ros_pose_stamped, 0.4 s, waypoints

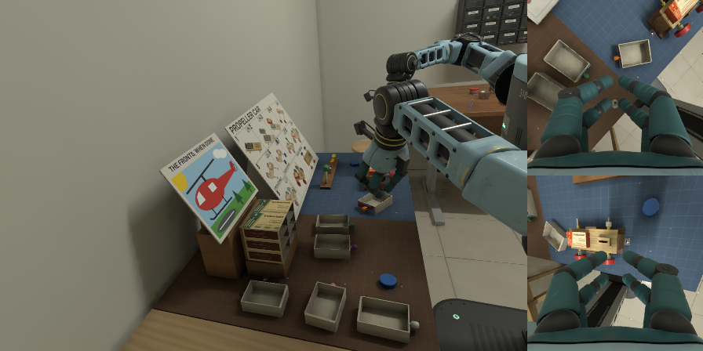R 391 -173 114, 16 38 -91, 12 -93 -36, 19, tips 19 -18 131, 19 18 131, -19 18 131, -19 -18 131. L 392 168 116, 17 -37 -92, -69 -71 16, 5, tips 19 11 130, 19 -10 130, -19 -12 131, -19 12 130. Base. Camera 356 809 450, 40 -82 -41, -92 -38 -14
right_pose: {position: {x: 0.3913, y: -0.1729, z: 0.1137}, orientation: {x: -0.977, y: -0.042, z: -0.092, w: 0.188}}
right_gripper: {position: 0.0195}
right_thumb: {thumb_x: 0.0185, thumb_y: -0.0178, thumb_z: 0.1307}
right_index: {index_x: 0.0186, index_y: 0.0178, index_z: 0.1312}
right_middle: {middle_x: -0.0186, middle_y: 0.0183, middle_z: 0.1311}
right_ring: {ring_x: -0.0186, ring_y: -0.0179, ring_z: 0.1310}
left_pose: {position: {x: 0.3922, y: 0.1683, z: 0.1158}, orientation: {x: 0.913, y: -0.352, z: 0.146, w: 0.145}}
left_gripper: {position: 0.0054}
left_thumb: {thumb_x: 0.0188, thumb_y: 0.0114, thumb_z: 0.1299}
left_index: {index_x: 0.0186, index_y: -0.0101, index_z: 0.1301}
left_middle: {middle_x: -0.0186, middle_y: -0.0123, middle_z: 0.1305}
left_ring: {ring_x: -0.0186, ring_y: 0.0119, ring_z: 0.1305}
base: {forward: 0.0000, left: 0.0000, turn_left: 0.000}

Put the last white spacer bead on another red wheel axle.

right_pose: {position: {x: 0.3923, y: -0.1716, z: 0.1143}, orientation: {x: -0.977, y: -0.042, z: -0.092, w: 0.187}}
right_gripper: {position: 0.0201}
right_index: {index_x: 0.0186, index_y: 0.0185, index_z: 0.1311}
left_pose: {position: {x: 0.3933, y: 0.1696, z: 0.1162}, orientation: {x: 0.913, y: -0.350, z: 0.148, w: 0.147}}
left_gripper: {position: 0.0052}
left_thumb: {thumb_x: 0.0188, thumb_y: 0.0113, thumb_z: 0.1299}
left_index: {index_x: 0.0186, index_y: -0.0098, index_z: 0.1301}
left_middle: {middle_x: -0.0186, middle_y: -0.0110, middle_z: 0.1299}
left_ring: {ring_x: -0.0186, ring_y: 0.0109, ring_z: 0.1300}
base: {forward: 0.0005, left: -0.0623, turn_left: 0.060}
